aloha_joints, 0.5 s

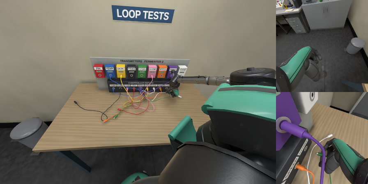R joints 104 93 -129 84 62 -55 145, 373 -675 39, 51 2 -86, -55 -76 -34, 1, tips 15 35 106, 19 56 108, 6 46 62, -10 43 56, -22 42 51. L joints 55 99 -64 129 51 -69 129, 423 416 176, 37 -26 -89, -25 -95 17, 10, tips 18 -29 106, 18 -65 108, 6 -44 74, -10 -41 66, -22 -39 60. Torso joints 293. Base. Head -41 37. Camera 99 -57 558, 56 -52 -64, -65 -76 5
[0.967, 1.728, -1.109, 2.256, 0.888, -1.198, 2.244, 0.10, 0.018, -0.029, 0.106, 0.018, -0.065, 0.108, 0.006, -0.044, 0.074, -0.010, -0.041, 0.066, -0.022, -0.039, 0.060, 1.810, 1.621, -2.250, 1.466, 1.079, -0.967, 2.527, 0.01, 0.015, 0.035, 0.106, 0.019, 0.056, 0.108, 0.006, 0.046, 0.062, -0.010, 0.043, 0.056, -0.022, 0.042, 0.051, 0.293, 0.000, 0.000, 0.000, -0.708, 0.644]

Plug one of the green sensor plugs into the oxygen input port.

[0.967, 1.728, -1.109, 2.256, 0.888, -1.198, 2.244, 0.11, 0.018, -0.030, 0.107, 0.018, -0.065, 0.108, 0.006, -0.043, 0.074, -0.010, -0.041, 0.065, -0.021, -0.039, 0.060, 1.765, 1.483, -2.275, 1.372, 1.067, -1.011, 2.684, 0.00, 0.015, 0.041, 0.103, 0.021, 0.048, 0.102, 0.007, 0.045, 0.062, -0.010, 0.043, 0.056, -0.021, 0.041, 0.051, 0.293, 0.000, 0.000, 0.000, -0.708, 0.644]
